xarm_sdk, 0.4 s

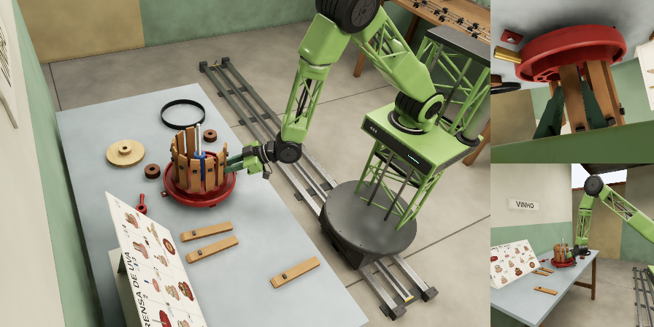R 848 -171 895, 69 -52 -51, 60 80 0, 29. Base. Camera 1349 596 1819, -44 -57 -70, -83 56 7
arm.set_servo_cartesian([848.0, -171.3, 894.5, 179.7, 59.2, 142.8])
arm.set_gripper_position(234)
base.move(0.0, 0.0, 0.0)

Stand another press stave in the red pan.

arm.set_servo_cartesian([848.0, -171.3, 894.1, 179.9, 59.0, 142.9])
arm.set_gripper_position(316)
base.move(0.0, -0.2, 0.0)
